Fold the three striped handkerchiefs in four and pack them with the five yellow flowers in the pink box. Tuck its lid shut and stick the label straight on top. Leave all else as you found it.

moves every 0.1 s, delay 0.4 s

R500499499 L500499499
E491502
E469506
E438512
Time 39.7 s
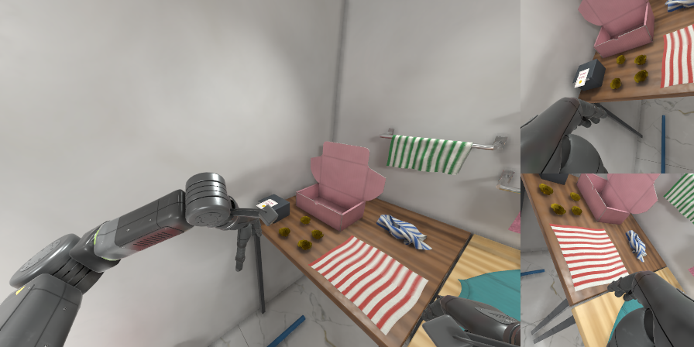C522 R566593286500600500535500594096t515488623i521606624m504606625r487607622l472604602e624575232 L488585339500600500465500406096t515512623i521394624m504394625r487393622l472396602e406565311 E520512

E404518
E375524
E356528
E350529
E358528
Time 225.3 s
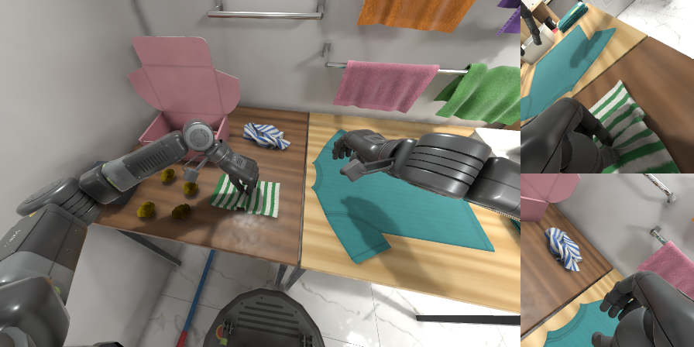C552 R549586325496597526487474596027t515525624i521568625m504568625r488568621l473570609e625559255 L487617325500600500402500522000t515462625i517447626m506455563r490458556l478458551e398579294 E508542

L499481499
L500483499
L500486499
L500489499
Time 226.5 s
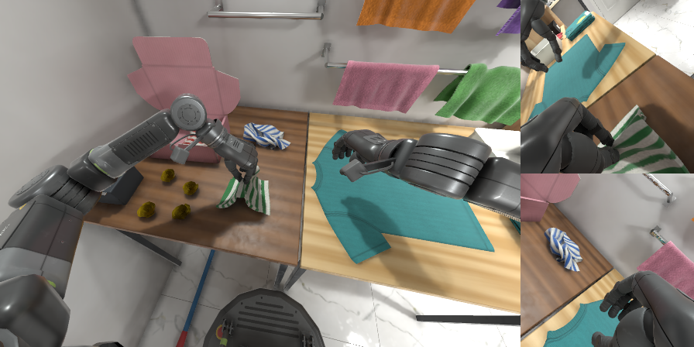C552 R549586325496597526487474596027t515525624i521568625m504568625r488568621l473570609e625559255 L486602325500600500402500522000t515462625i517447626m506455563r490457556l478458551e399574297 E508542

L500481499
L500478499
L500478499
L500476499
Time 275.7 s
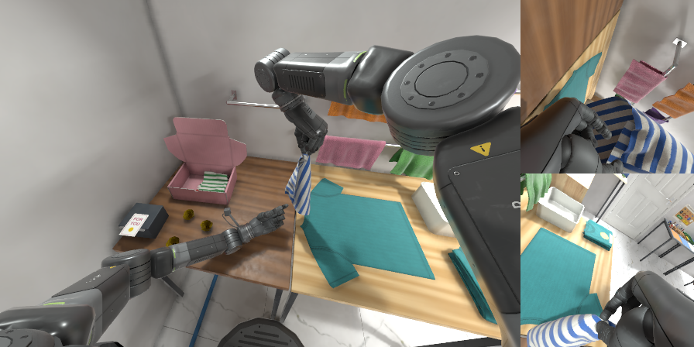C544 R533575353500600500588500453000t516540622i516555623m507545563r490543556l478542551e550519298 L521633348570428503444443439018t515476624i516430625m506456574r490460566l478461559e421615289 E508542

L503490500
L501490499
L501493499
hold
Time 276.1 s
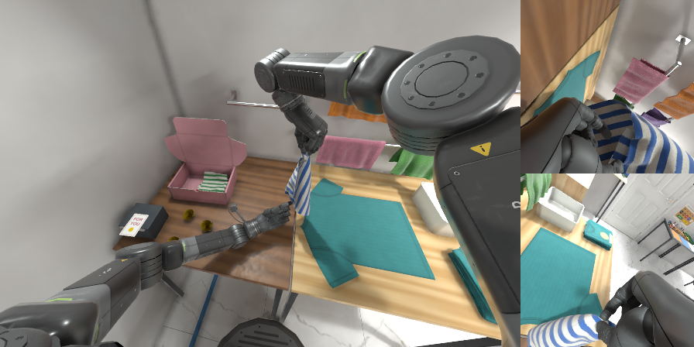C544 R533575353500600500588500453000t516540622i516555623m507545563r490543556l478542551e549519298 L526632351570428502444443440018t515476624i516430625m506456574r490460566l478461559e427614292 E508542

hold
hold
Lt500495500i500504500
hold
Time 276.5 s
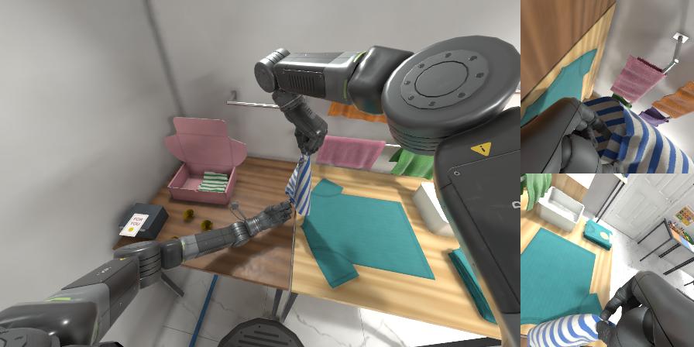C544 R533575353500600500588500453000t516540622i516555623m507545563r490543556l478542551e550519298 L527628351570428502444443440018t515476624i516430625m506456574r490460566l478461559e426614292 E508542

Li500505500
Lt500496500i500505500
Li500505500
Lt500497500i500505500
Lt500497500i500505500
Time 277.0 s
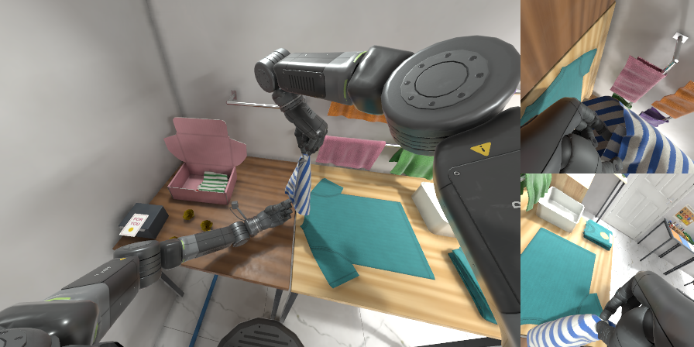C544 R533575353500600500588500453000t516540622i516555623m507545563r490543556l478542551e550519298 L527628351570428502444443440012t515472624i516434625m506456574r490460566l478461559e426614292 E508542

Lt500496500i501505500
Lt500496500i501505500
Lt500496500i501505500
Lt499496500i500505500
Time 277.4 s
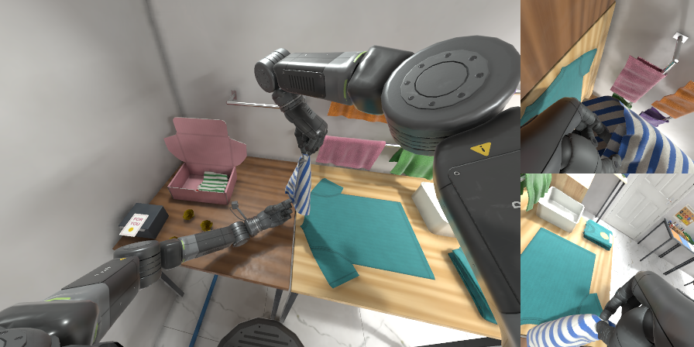C544 R533575353500600500588500453000t516540622i516555623m507545563r490543556l478542551e550519298 L527628351570428502444443440005t515469624i516440626m506456574r490460566l478461559e426614292 E508542

Lt499496500i500505499
Lt500496500i501506498
Lt500496500i501505498
Lt500495500
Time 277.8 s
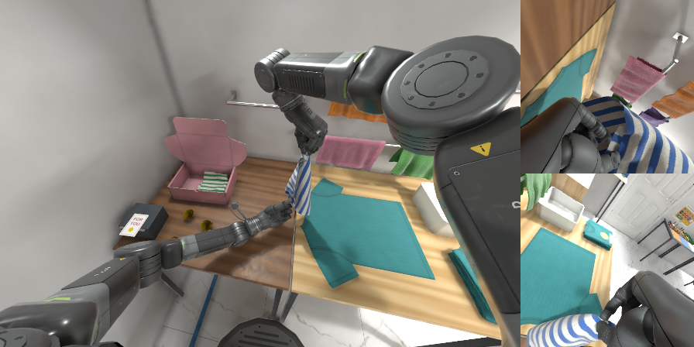C544 R533575353500600500588500453000t516540622i516555623m507545563r490543556l478542551e550519298 L527628351570428502444443440000t515464624i517445626m506456574r490460566l478461559e426614292 E508542

Lt500493500i500503500
Lt500492499
Lt501494498
Lt502490496i502509497m500500498r500500498l501499499
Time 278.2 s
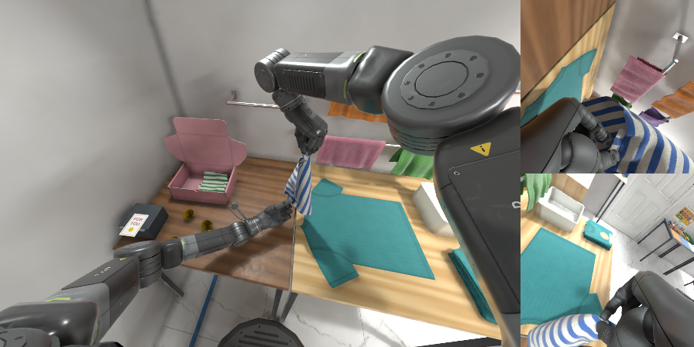C544 R533575353500600500588500453000t516540622i516555623m507545563r490543556l478542551e550519298 L527628351570428502444443440000t515462625i517448625m506456574r490460566l478461559e426614292 E508542

Lt502486495i502513496m500500497r500500497l501499497
Lm500500497
Lm500500497r500500497l501500497
Lm500500497r500500497
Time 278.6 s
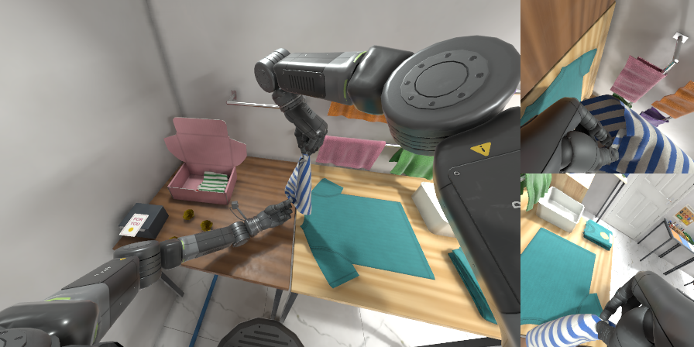C544 R533575353500600500588500453000t516540622i516555623m507545563r490543556l478542551e550519298 L527628351570428502444443440000t514460625i516447626m506456574r490460566l478461559e426614292 E508542

Lm500500497l500500498
Lm500500497r500500497l500500498
Lm500500497l500500498
Lm500500497r500499497l500499498
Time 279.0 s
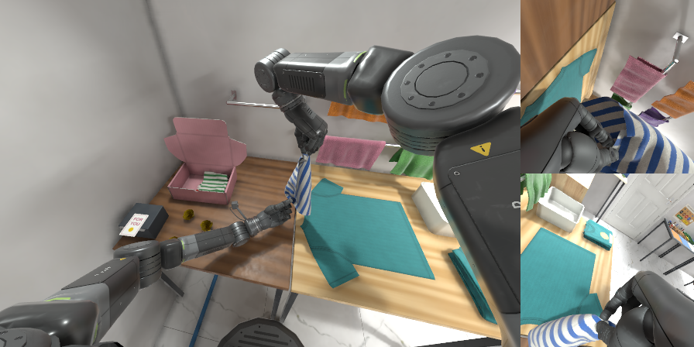C544 R533575353500600500588500453000t516540622i516555623m507545563r490543556l478542551e550519298 L527628351570428502444443440000t514460625i517448626m506456570r490460562l479460556e426614292 E508542

Lm500500497l500499498e500495506
Lr500499498e500490511
Lm500499498r500499498l500499499e500487515
L500499499e501486515
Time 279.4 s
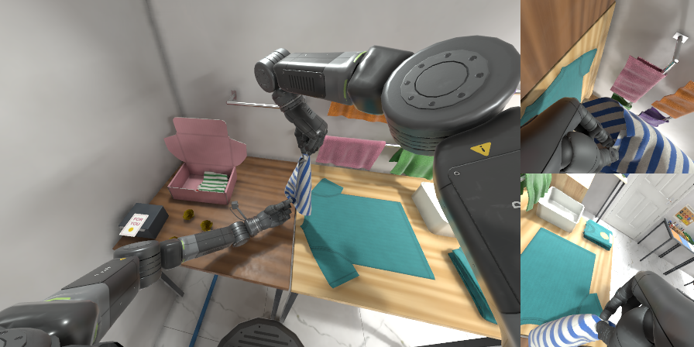C544 R533575353500600500588500453000t516540622i516555623m507545563r490543556l478542551e550519298 L527628351570428502444443440000t514460625i517448626m506456566r490460559l479460553e426614292 E508542

Lr499499499e502486515
L501498498501499500500r499498499e501489511
L502497495502497502500e498496503
L503496492503494503500
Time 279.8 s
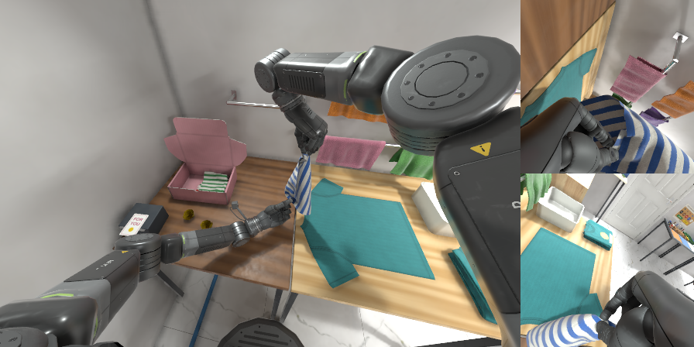C544 R533575353500600500588500453000t516540622i516555623m507545563r490543556l478542551e550519298 L527628351570428502444443440000t514460625i517448626m506456563r490459557l478459551e426611296 E508542

L503496488503491505500
R501500498 L504496486504489506500
L504495485505488506500
R501500499 L503494486506487506500e495525469
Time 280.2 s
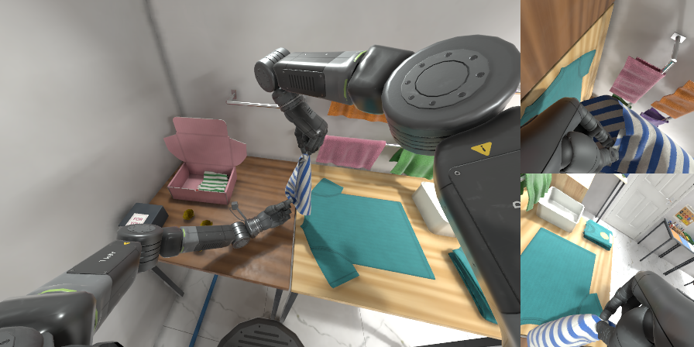C544 R533575353500600500588500453000t516540622i516555623m507545563r490543556l478542551e549519298 L528628350571429503446444437000t514460625i517448626m506455563r490457556l478459551e426607299 E508542

L503494485506487507500e498527465
R502500499500499500500 L502493486506487507500e501526464
L502492486506487507500e505523464
R502500500 L502493486506486507500e509523463
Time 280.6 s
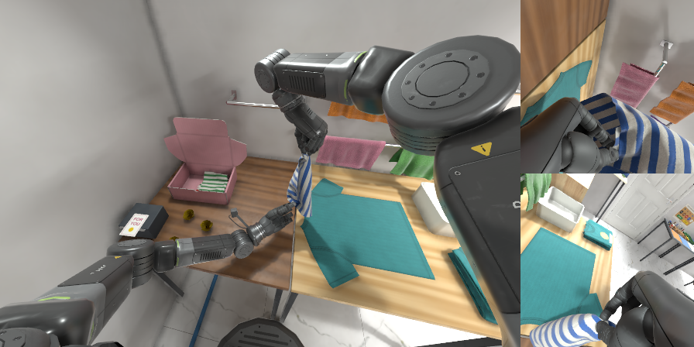C544 R533575353500600500588500453000t516540622i516555623m507545563r490543556l478542551e550519298 L529627346575434510461444427000t514460625i517449626m506455563r490457556l478459551e422612293 E508542

L501493487506487507500e511521463
L500493488506487507500e513519463
R501499499 L499493489506488508500
R502500499500499500500 L498493489506488509500
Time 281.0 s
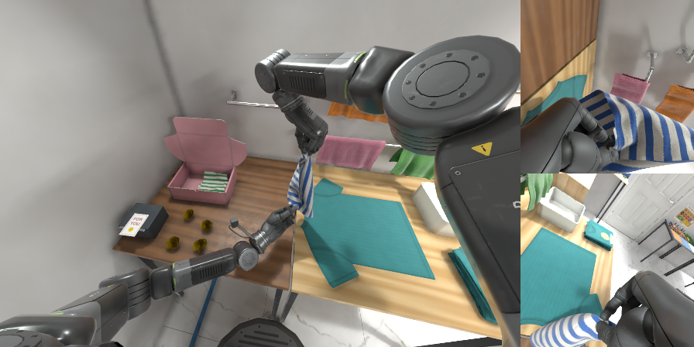C544 R534575354500600500589500454000t516540622i516555623m507545563r490543556l478542551e550519298 L529625341578441519480447417000t514460625i517449626m506455563r490457556l478459551e422622279 E508542

R502500500 L497492489505490511500
R502500500 L497492489505490512500
R501500500500499500500e502504502 L497492490505491512500
R501500500 L496492490505491512500
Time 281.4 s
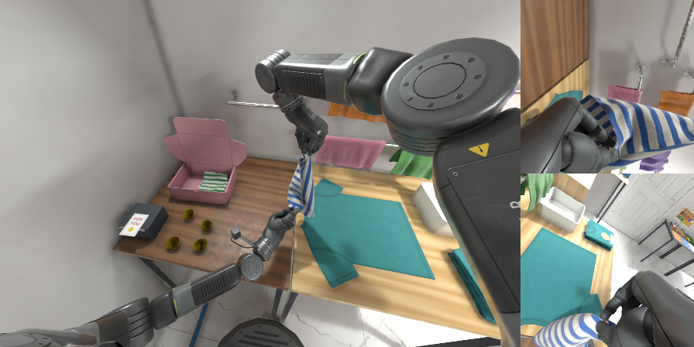C543 R534576354500600500589500454000t516540622i516555623m507545563r490543556l478542551e550520299 L529623337580447528500453412000t514460625i517449626m506455563r490457556l478459551e426629264 E508542

R501500501 L495491491504491512500
R502499502 L495491491504491512500
R502500501500499500500 L495491491505491512500
R502500501 L495491491505491513500
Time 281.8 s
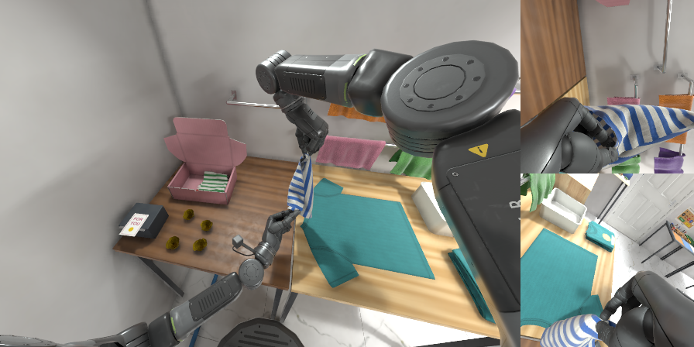C543 R534576355500600500589500455000t516540622i516555623m507545563r490543556l478542551e550520299 L528620334583458535518461410000t514460625i517449626m506455563r490457556l478459551e429633253 E508542

R502500502 L494490492505491512500
R502500502500499500500 L494489494505491512500
R502501502 L494489495505491512500
R502502502 L494488495503492513500
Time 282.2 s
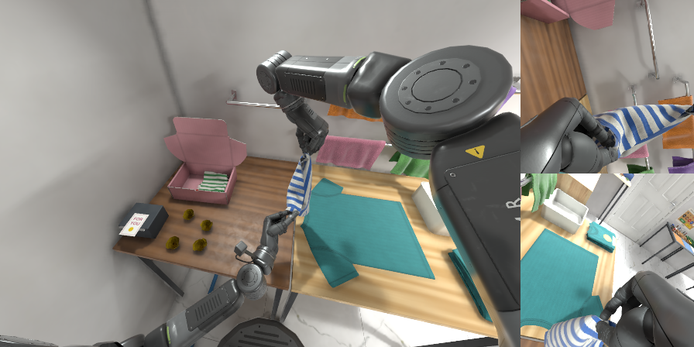C544 R535576355500600500590500456000t516540622i516555623m507545563r490543556l478542551e550521299 L525617331585469543535470411000t513460625i517449626m506455563r490457556l478459551e430634248 E508542

R502502503501498500500e503504502 L492486496501494513500
R503502504501497500500e504506504 L491484498498497514500
R503502504500497500500 L489483499496498515500
R504503505500497500500 L487481499496499515500
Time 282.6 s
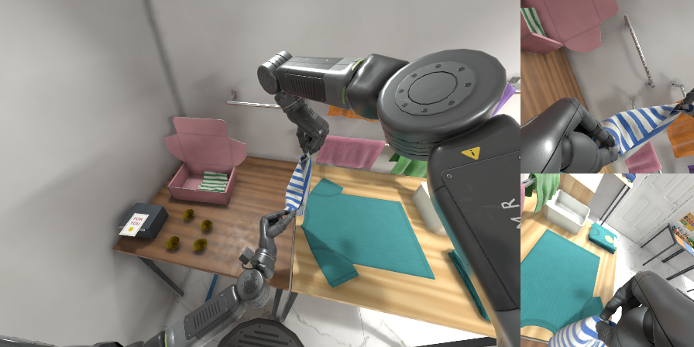C543 R535577356500600500590500457000t516540622i516555623m507545563r490543556l478542551e550522300 L523614329583481552549483415000t513460625i517449626m506455563r490457556l478459551e431634245 E508542

R504504506500497500500 L485480499496499515500
R505504507500497500500e501509503 L484479500496499515500
R505504507500497500500e502511504 L485479501495499514500
R505503506e501509503 L486481502496500513500
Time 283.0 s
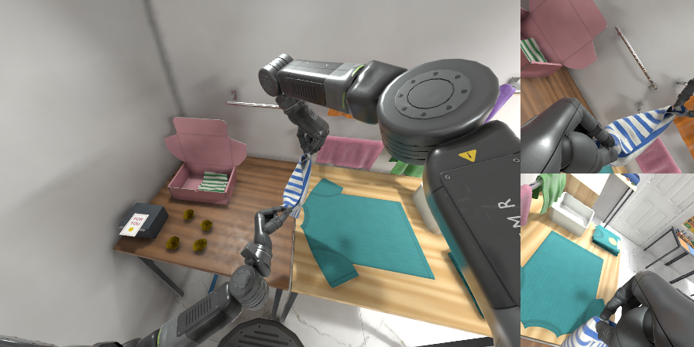C543 R536578358500600500592500460000t516540622i516555623m507545563r490543556l478542551e551524301 L518609329583499556556491418000t513460625i517449626m506455563r490457556l478459551e429633246 E508542

R504503505501498500500e502506502 L489484501497500510500
R502501503 L493489500498500507500
R501500500
R501499499500500500500
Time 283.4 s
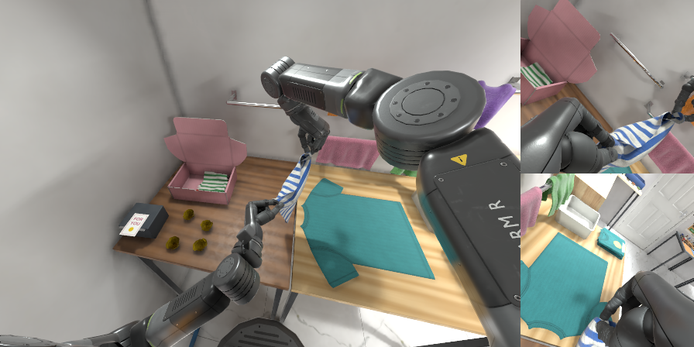C543 R538580361500600500593500464000t516540622i516555623m507545563r490543556l478542551e551527302 L512602329581518557558497419000t513460625i517449626m506455563r490457556l478459551e426632253 E508542

L500499499
hold
hold
hold
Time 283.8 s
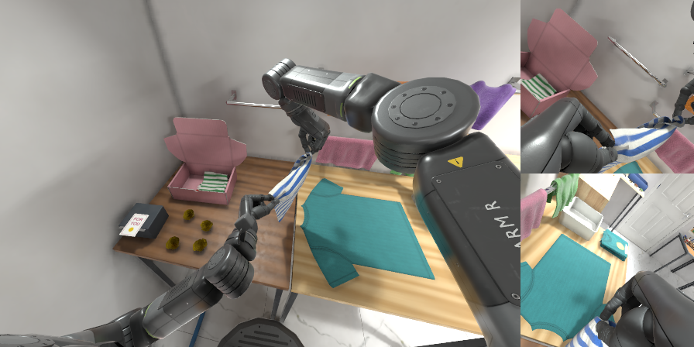C543 R539581362500600500594500465000t516540622i516555623m507545563r490543556l478542551e551529302 L509599329579526556558500418000t513460625i517449626m506455563r490457556l478459551e425631259 E508542

hold
hold
hold
hold
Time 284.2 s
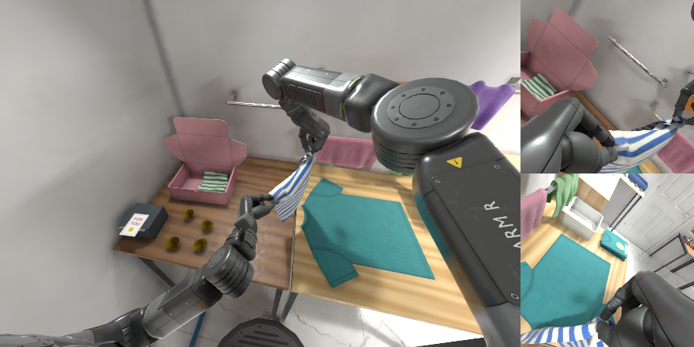C543 R539581363500600500594500465000t516540622i516555623m507545563r490543556l478542551e551529302 L509599330579526556558500418000t513460625i517449626m506455563r490457556l478459551e425631259 E508542

hold
hold
hold
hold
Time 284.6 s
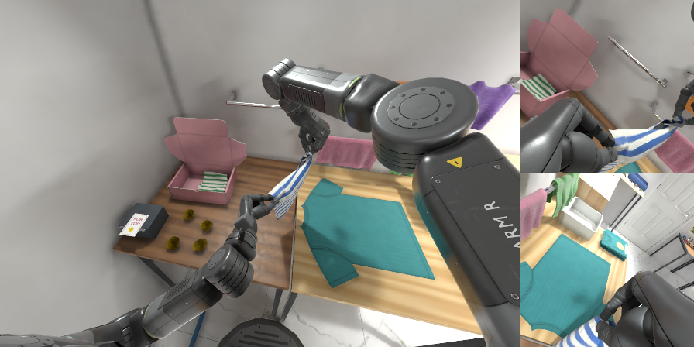C543 R539581363500600500594500465000t516540622i516555623m507545563r490543556l478542551e551529302 L509599330579526556558500418000t513460625i517449626m506455563r490457556l478459551e425631259 E508542

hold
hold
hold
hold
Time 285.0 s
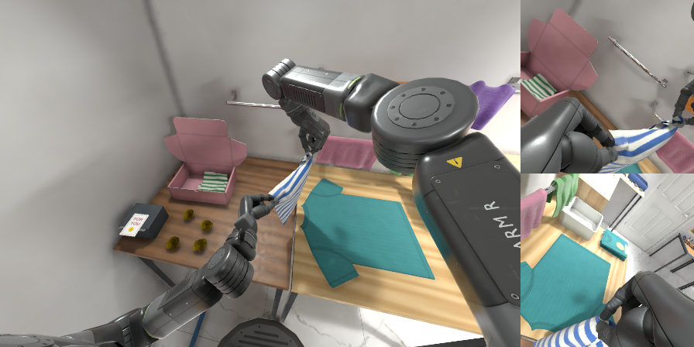C543 R539581363500600500594500465000t516540622i516555623m507545563r490543556l478542551e551529302 L509599330579526556558500418000t513460625i517449626m506455563r490457556l478459551e425631259 E508542

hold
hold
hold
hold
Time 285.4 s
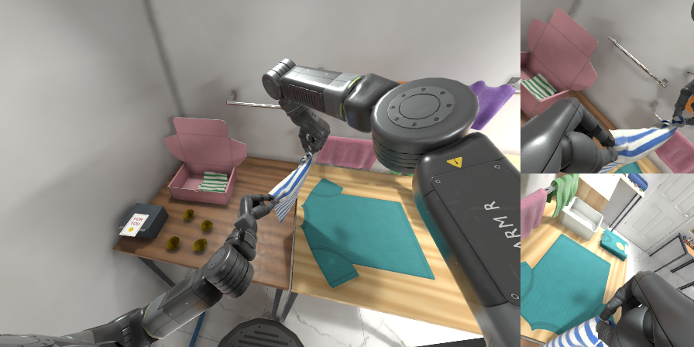C543 R539581363500600500594500465000t516540622i516555623m507545563r490543556l478542551e551529302 L509599330579526556558500418000t513460625i517449626m506455563r490457556l478459551e425631259 E508542

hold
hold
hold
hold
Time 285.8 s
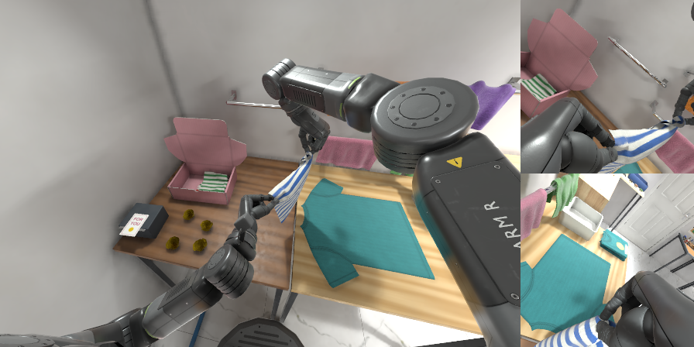C543 R539581363500600500594500465000t516540622i516555623m507545563r490543556l478542551e551529302 L509599330579526556558500418000t513460625i517449626m506455563r490457556l478459551e425631259 E508542

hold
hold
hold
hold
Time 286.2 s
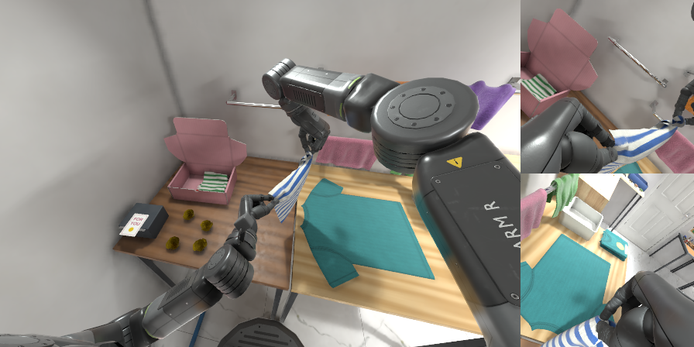C543 R539581363500600500594500465000t516540622i516555623m507545563r490543556l478542551e551529302 L509599330579526556558500418000t513460625i517449626m506455563r490457556l478459551e425631259 E508542

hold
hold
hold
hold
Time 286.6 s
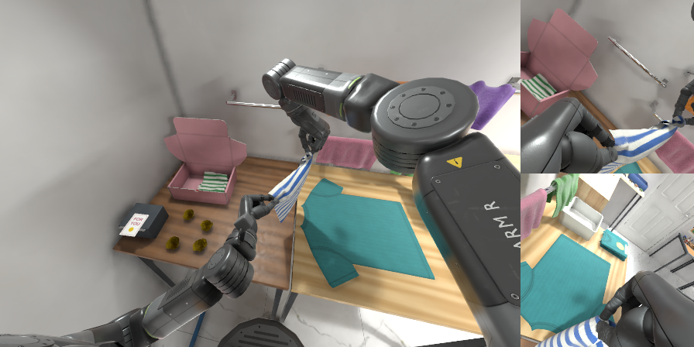C543 R539581363500600500594500465000t516540622i516555623m507545563r490543556l478542551e551529302 L509599330579526556558500418000t513460625i517449626m506455563r490457556l478459551e425631259 E508542

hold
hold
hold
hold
